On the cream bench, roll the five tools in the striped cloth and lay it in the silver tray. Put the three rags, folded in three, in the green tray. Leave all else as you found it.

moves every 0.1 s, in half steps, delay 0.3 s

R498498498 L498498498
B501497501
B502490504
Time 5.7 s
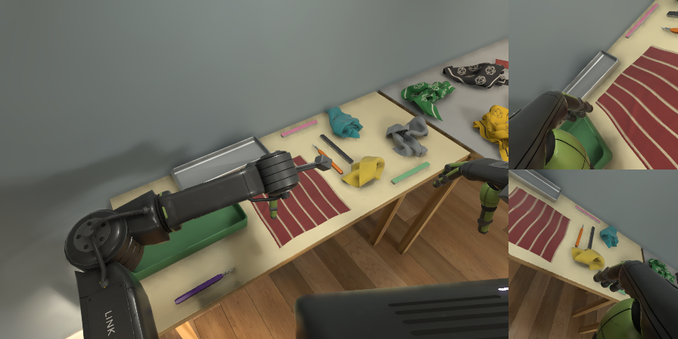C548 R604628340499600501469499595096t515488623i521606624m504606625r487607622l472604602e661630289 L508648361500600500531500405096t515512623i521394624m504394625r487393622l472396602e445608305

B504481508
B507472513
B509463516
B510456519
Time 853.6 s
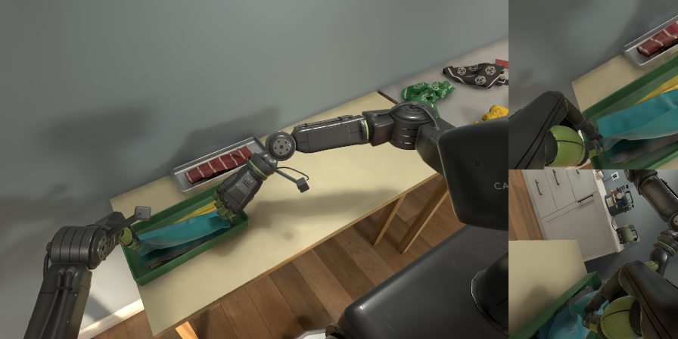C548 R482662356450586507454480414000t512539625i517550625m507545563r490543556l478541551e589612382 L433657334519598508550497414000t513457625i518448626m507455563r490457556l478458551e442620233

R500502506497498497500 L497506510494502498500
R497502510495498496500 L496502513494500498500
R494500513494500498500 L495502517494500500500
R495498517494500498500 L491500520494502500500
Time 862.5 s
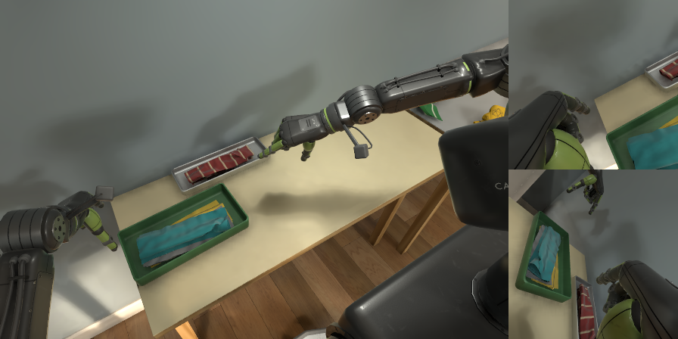C548 R521637383467592521406471482071t515488623i515605624m507543574r490540566l479539559e630578381 L422640336516597517552506415072t515512623i515395624m507457574r490460566l478461559e441617236

R560492515491528503500 L510486474506498500500
R560492517489530503500 L510488474506498500500
R560492517489528503500 L510488476506498500500
R560492517489528503500 L512488476506500500500
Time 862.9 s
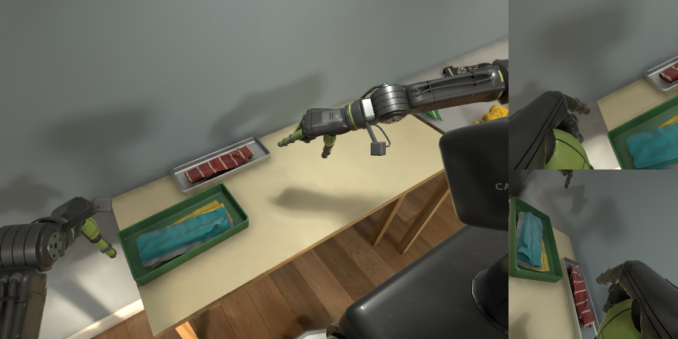C548 R533634387471593521405469506071t515488623i515605624m507543574r490540566l479539559e643581377 L423637331515596522553511416072t515512623i515395624m507457574r490460566l478461559e442612227

R560492517488528505500 L512488476506500502500
R562494515488528505500 L512490476504498501500
R564494516488528505500 L512490476504498499500
R562494517487528507500 L512490476506500500500
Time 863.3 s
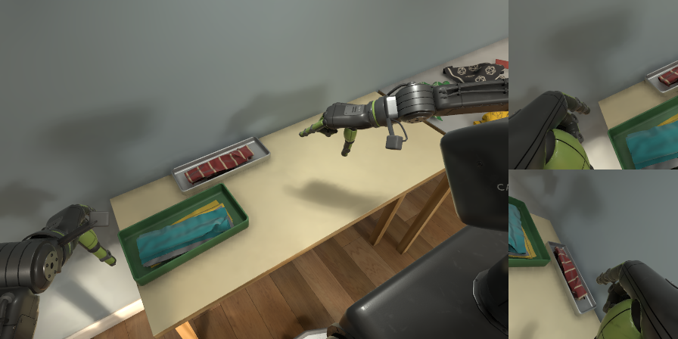C548 R546633391472594519410468529071t515488623i515605624m507543574r490540566l479539559e656586371 L425635326514595527554515417072t515512623i515395624m507457574r490460566l478461559e444604219

R562494517487528507500 L510490476506500500500
R564494518487528507500 L510492476504498499500
R564494518487526508500 L511492478504498501500
R565496520484526510500 L511492478504498501500
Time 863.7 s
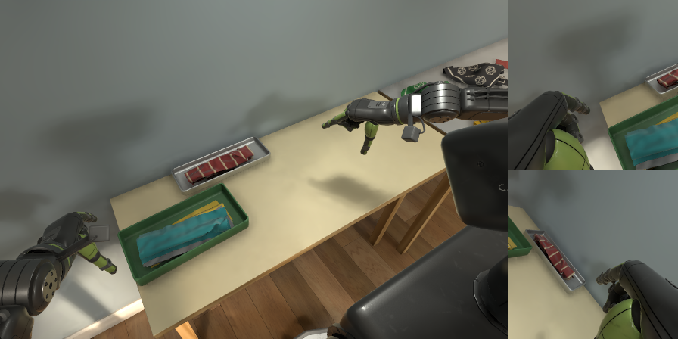C548 R560632395472595516420467551071t515488623i515605624m507543574r490540566l479539559e667591362 L427633321513594531554519418072t515512623i515395624m507457574r490460566l478461559e447592212

R565498520484528510500 L511494478504498499500
R563498520485528508500 L511494478504500499500
R558498516487524508500 L509496480504500501500
R550498516489520509500e518528462 L507498483504498501500
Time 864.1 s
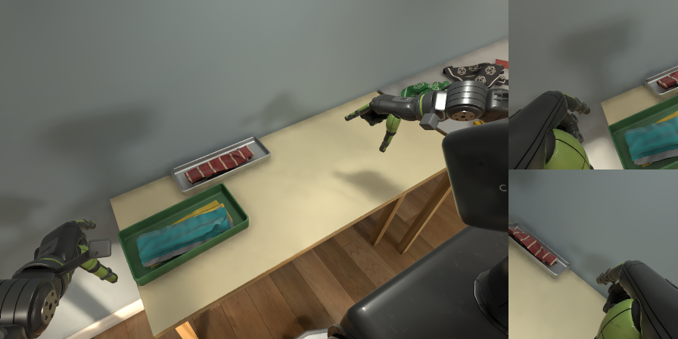C548 R574631399468594512435469569071t515488623i515605624m507543574r490540566l479539559e676598352 L430632316513593534555522420072t515512623i515395624m507457574r490460566l478461559e452582207

R542500513489516507500 L506498487
R534498511490514505500 L507498492
R526500510492512504500 L504500493501500498500
R517500507495508503500 L502500494
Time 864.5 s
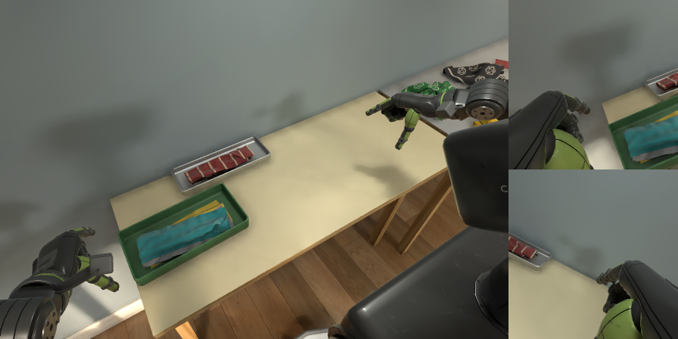C548 R586631403463593509450472582071t515488623i515605624m507543574r490540566l479539559e681603342 L432631312512592537556525421072t515512623i515395624m507457574r490460566l478461559e456575204

R510500503
hold
R499500502500500500500
hold
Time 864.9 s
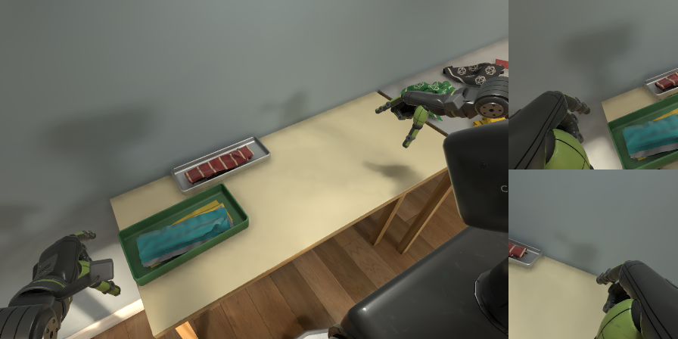C548 R591631404461592507457475587071t515488623i515605624m507543574r490540566l479539559e683606338 L433631310513592537556524421072t515512623i515395624m507457574r490460566l478461559e458573202

hold
R500498500
L499500502
L497502501
L497502501
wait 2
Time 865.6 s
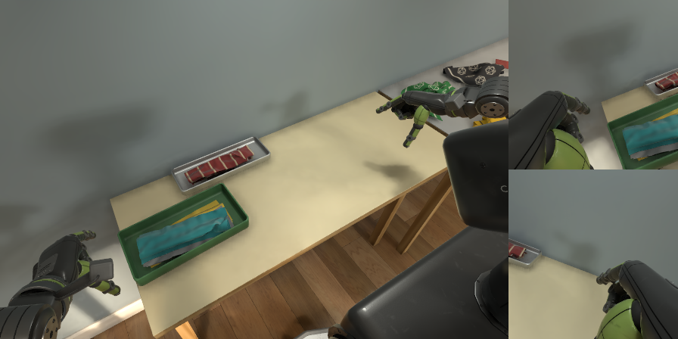C548 R591631404461592507458476587071t515488623i515605624m507543574r490540566l479539559e683606338 L432631311513592537556524421072t515512623i515395624m507457574r490460566l478461559e458574202

hold
hold
hold
hold
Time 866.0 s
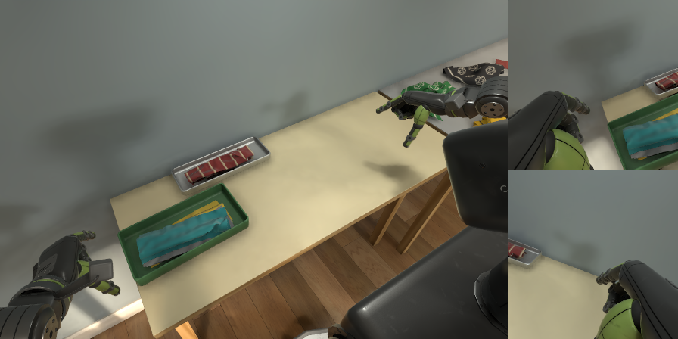C548 R591631404461592507458475587071t515488623i515605624m507543574r490540566l479539559e683606338 L432631311513592537556524421072t515512623i515395624m507457574r490460566l478461559e458574202

hold
hold
hold
hold
